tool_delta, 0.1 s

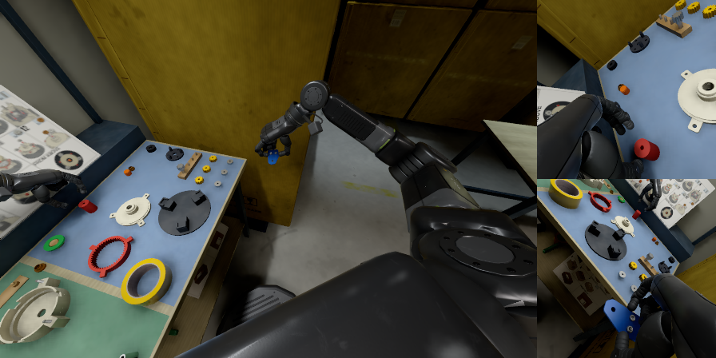R 17 422 434, -1 100 0, -100 -1 -6, 18, tips 17 23 106, 17 69 108, 6 45 64, -10 42 58, -22 41 52. L -621 491 319, 1 100 0, -27 0 -96, 42, tips 15 -18 124, 24 -75 126, 7 -75 125, -10 -40 66, -21 -39 60. Base. Head -22 51. Camera 578, 0 78 63, 100 0 0

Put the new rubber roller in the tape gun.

R500500500500500500497t500501499i501495499m500500500r500499501l500500500 L498500504500499499501t500500500i500500500l501500499 B500500500
